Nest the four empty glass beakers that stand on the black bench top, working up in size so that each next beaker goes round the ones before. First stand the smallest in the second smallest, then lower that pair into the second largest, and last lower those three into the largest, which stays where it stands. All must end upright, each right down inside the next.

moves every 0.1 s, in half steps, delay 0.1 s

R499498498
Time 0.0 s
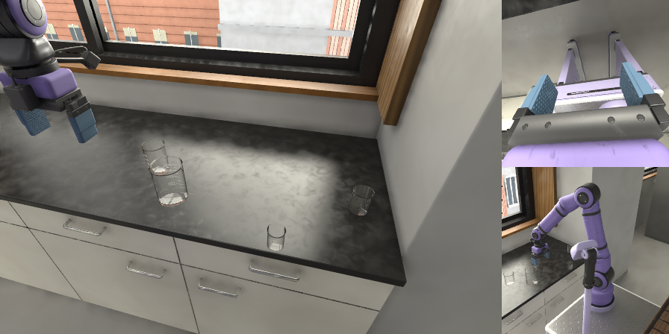C537 R411563360500600500597500477094e411442283

R507502497498498500500
R519506496494494499500
R540516495490488498500
R561526494487482495500
R579532494483478494500
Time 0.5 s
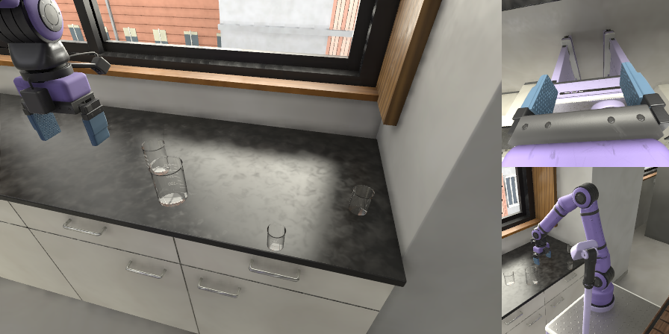C537 R417566359501600494599498483094e412443287

R588536494479474493500
R594538493477472493500
R594538491479472493460
R596538492479472493500
R596538494477472493500
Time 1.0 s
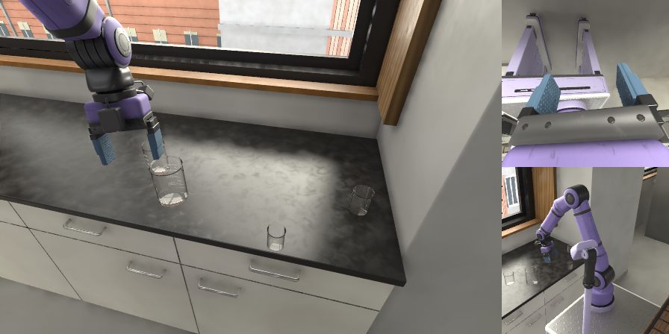C537 R443577358511597476599491510074e419449302

R596538496477472493500
R596538494477472493500
R596538494477472493500
R596536496479472491500
R597536496479472491500
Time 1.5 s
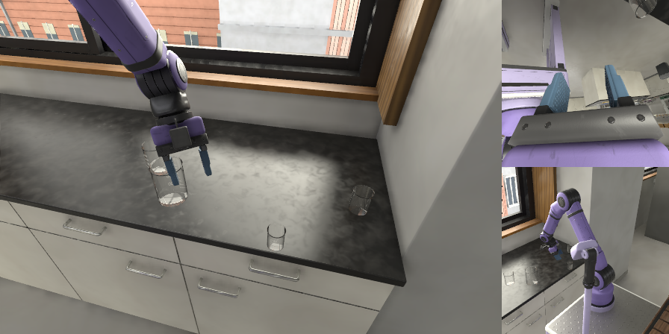C537 R470588357525588460592491538054e429459319

R596538496477470493500
R596538496477470493500
R593538497479472491500
R591544499481474492500
R584552499483478494500
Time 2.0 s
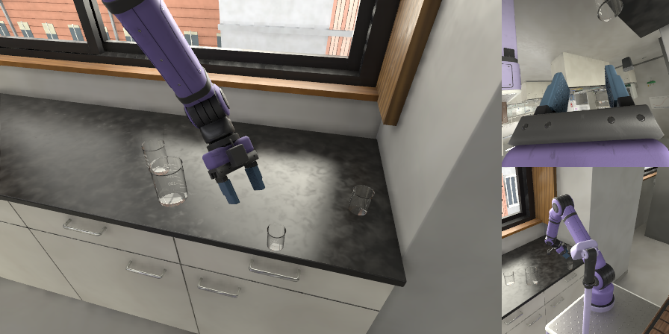C537 R496599357542577452578496562054e439473333

R572560498487482495500
R551564500491486496500
R531556499
R513540499
R504522501
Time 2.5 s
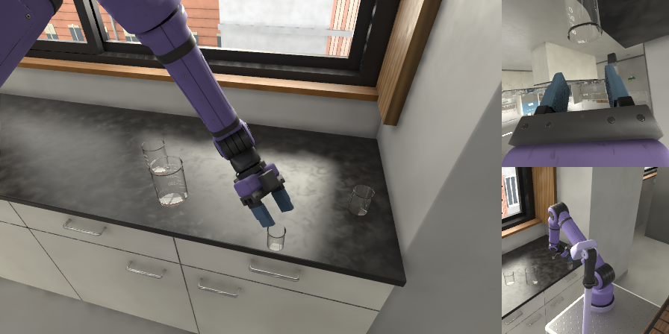C537 R512615357550571450570500571054e447489345

R498508500500498500500
hold
hold
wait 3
R499496498
hold
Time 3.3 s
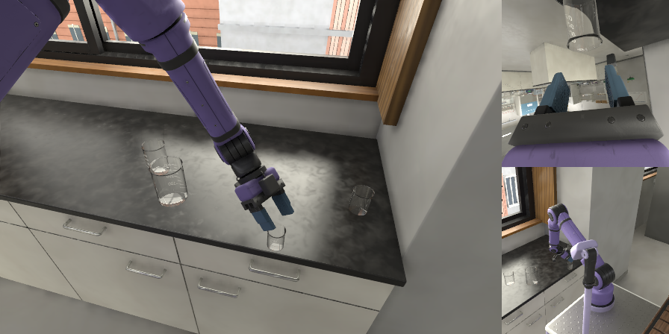C537 R512617357551571451569500572054e447492347

hold
R498498500500500500460
R500504500500500500460
R502510500500500498460
R504518501500500498476
R506524501
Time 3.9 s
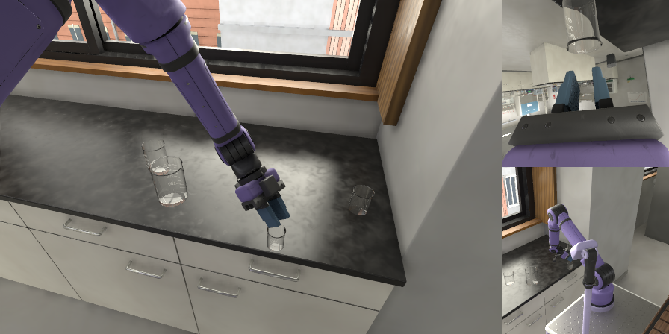C537 R512619357551571451569500572014e447493347

R504526499
R502520500
R500516500
R499512498
R499506498
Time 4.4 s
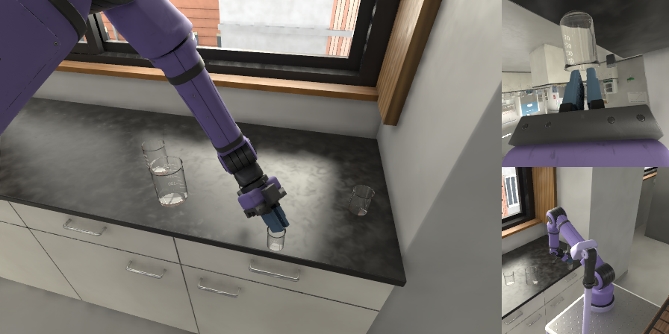C537 R513625358551570451569500572009e449499350

R498502500
hold
R499500498500500500517
R499498498
R499496498
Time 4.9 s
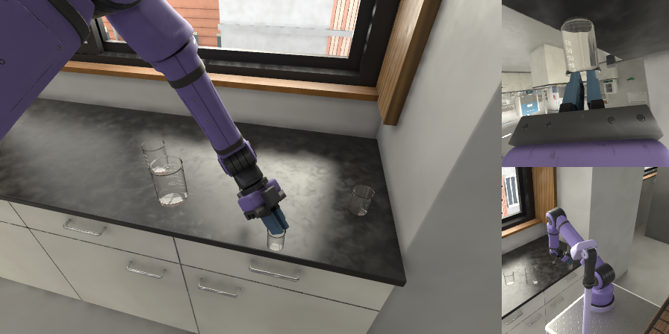C537 R513627358551570451569500572014e449500351

hold
hold
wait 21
R498484500
R500468500
R504446501
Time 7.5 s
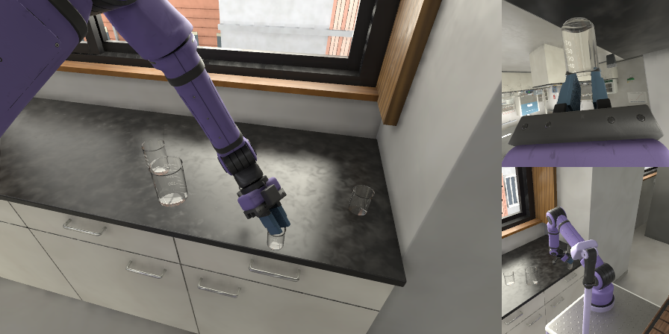C537 R513624358551570451569500572019e449499350

R512428503
R528420511
R546424521
R567442530
R580464535
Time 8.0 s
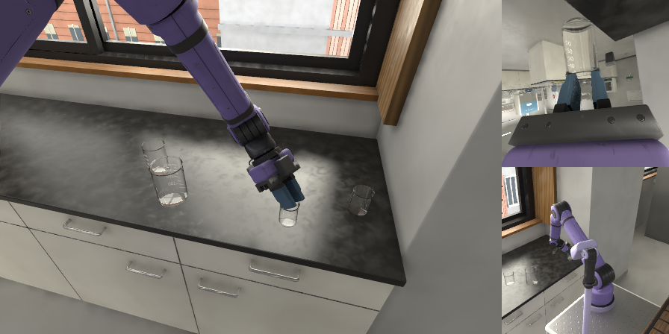C537 R522606361551571451569500572019e450488342

R587482539
R585492539
R580496535
R571498531
R550498522
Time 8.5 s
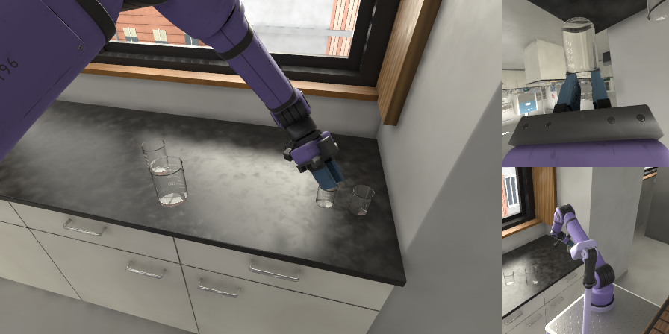C537 R545602372551571451570500572019e462497342

R531498516
R515498508
hold
hold
hold
hold
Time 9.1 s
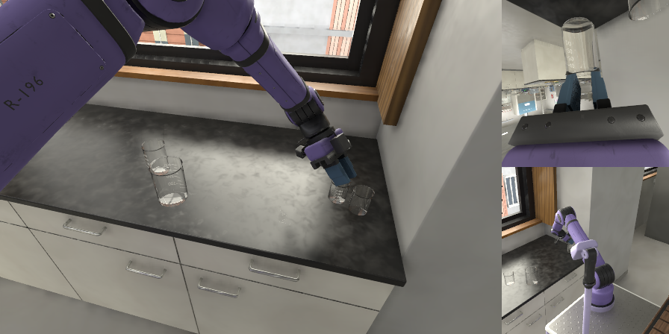C537 R551603375551571451569500572019e467502343

R499496498
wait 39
R511496507
R527496517
R549498528
R565498538
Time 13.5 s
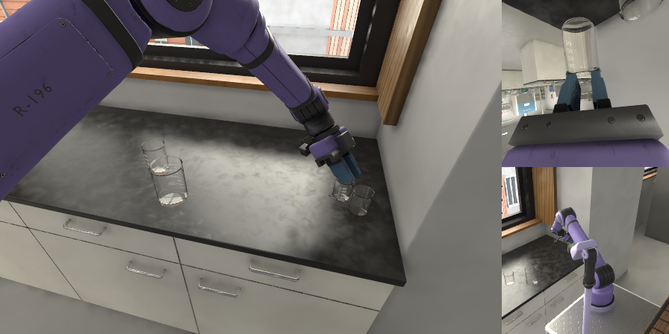C537 R556602378551571451569500572019e469505343

R572498542
R572500544
R552508531
R529516517
R513518507
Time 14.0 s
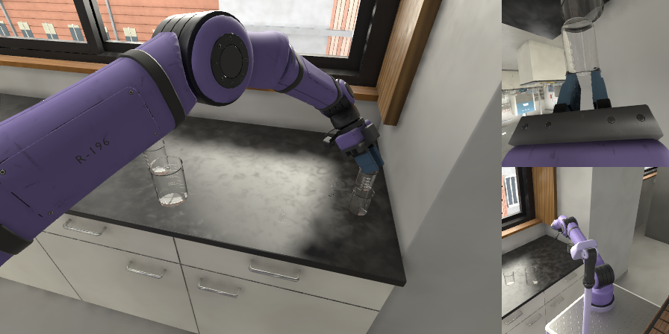C537 R573604388550571451570500572019e481525344

R502522500
R499522498
R498528500
R498540500
R496552499
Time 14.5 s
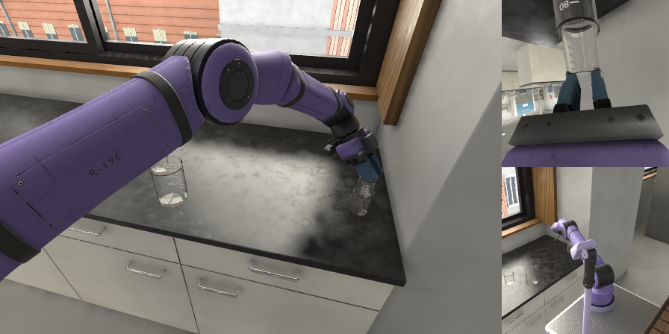C537 R574612389551571451569500572019e482533345

R497554497
R499548498
R499534498
R498518500
R498506500
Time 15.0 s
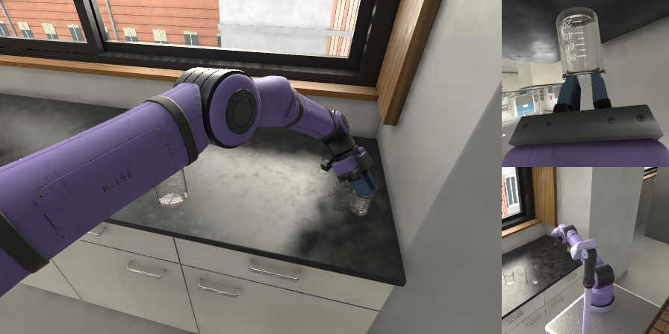C537 R574625389551571451569500572019e483543346

hold
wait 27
R499496498500500500495
hold
hold
hold
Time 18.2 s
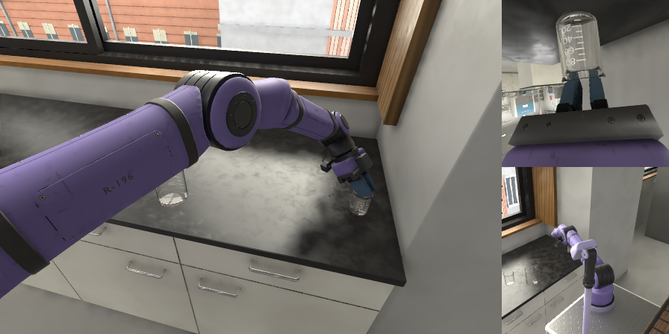C537 R574625389551571451569500572014e484544346

R496494499
R496488499502502500500
R498480500508506502500
R497480497515516506500
R494482499524526510500
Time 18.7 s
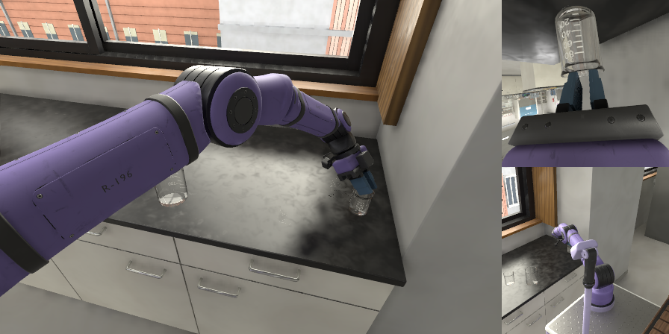C537 R574623389548573452572498569014e484542346

R494488501530532513500
R496492501534536514486
R494498501536538515500
R494498501538540513500
R493500503538538513500
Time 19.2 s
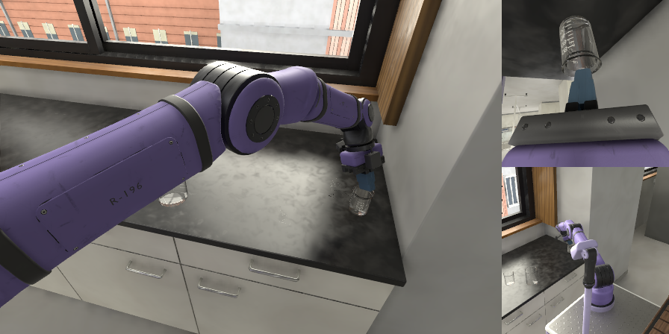C537 R573622390524591465591492540000e491540339

R493500503536536515500
R495498505536538515500
R497496503534536514500
R495498503530530511500
R496498501523520507500
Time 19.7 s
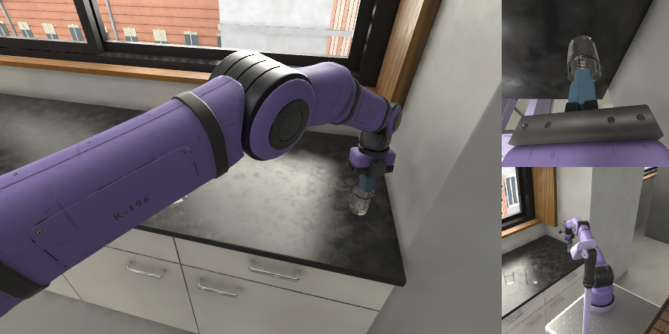C537 R572622391503600492600497504000e499535329

R496496501513512505500
R498496500
hold
hold
R499506496
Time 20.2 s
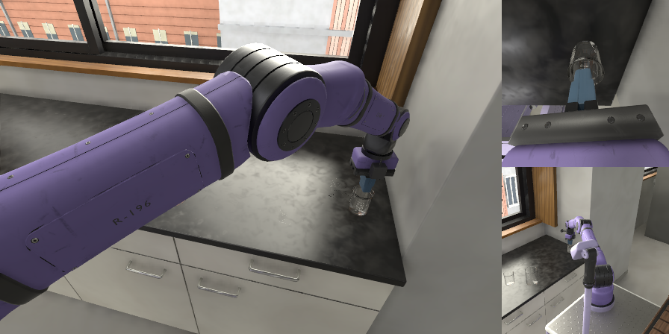C537 R572622392500600500600500496000e501532326

R499516496
R499520498
R498514500
R499508498
R499504498
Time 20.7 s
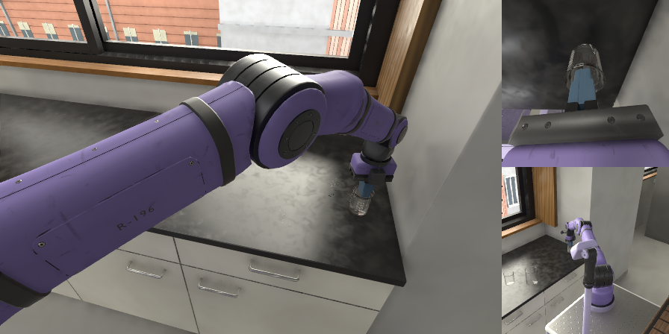C537 R572627391500600500600500496000e502535326

hold
R496498499500500500521
hold
R498496500
hold
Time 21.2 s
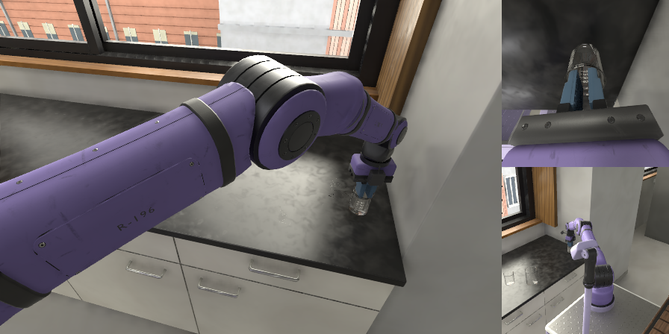C537 R572627391500600500600500496013e502535326

hold
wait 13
R496482499
R496462499
R494436501
R485418503
